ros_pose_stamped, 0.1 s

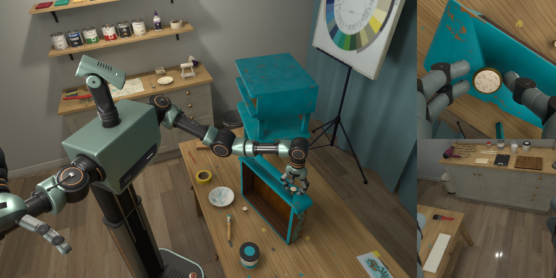R 365 -518 861, 77 -39 -50, -47 -88 -4, 126, tips 0 -75 146, 12 74 147, -12 74 147. L 670 324 338, 1 0 -100, -100 6 -1, 34, tips 0 26 146, 12 -25 146, -12 -25 146. Camera 809 -561 1324, -41 67 -62, 88 47 -9
right_pose: {position: {x: 0.3649, y: -0.5179, z: 0.8608}, orientation: {x: 0.838, y: -0.220, z: 0.489, w: 0.104}}
right_gripper: {position: 0.1261}
right_thumb: {thumb_x: 0.0000, thumb_y: -0.0749, thumb_z: 0.1456}
right_index: {index_x: 0.0115, index_y: 0.0737, index_z: 0.1467}
right_middle: {middle_x: -0.0115, middle_y: 0.0737, middle_z: 0.1467}
left_pose: {position: {x: 0.6699, y: 0.3238, z: 0.3376}, orientation: {x: -0.687, y: 0.727, z: -0.003, w: 0.001}}
left_gripper: {position: 0.0342}
left_thumb: {thumb_x: 0.0000, thumb_y: 0.0262, thumb_z: 0.1457}
left_index: {index_x: 0.0115, index_y: -0.0253, index_z: 0.1461}
left_middle: {middle_x: -0.0115, middle_y: -0.0251, middle_z: 0.1464}

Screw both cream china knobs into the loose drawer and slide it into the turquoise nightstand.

right_pose: {position: {x: 0.3645, y: -0.5177, z: 0.8610}, orientation: {x: 0.837, y: -0.219, z: 0.490, w: 0.104}}
right_index: {index_x: 0.0115, index_y: 0.0736, index_z: 0.1468}
right_middle: {middle_x: -0.0115, middle_y: 0.0736, middle_z: 0.1468}
left_pose: {position: {x: 0.6697, y: 0.3242, z: 0.3377}, orientation: {x: -0.843, y: 0.538, z: -0.001, w: -0.003}}
left_gripper: {position: 0.0340}
left_thumb: {thumb_x: 0.0000, thumb_y: 0.0261, thumb_z: 0.1457}
left_index: {index_x: 0.0115, index_y: -0.0249, index_z: 0.1461}
left_middle: {middle_x: -0.0115, middle_y: -0.0253, middle_z: 0.1464}
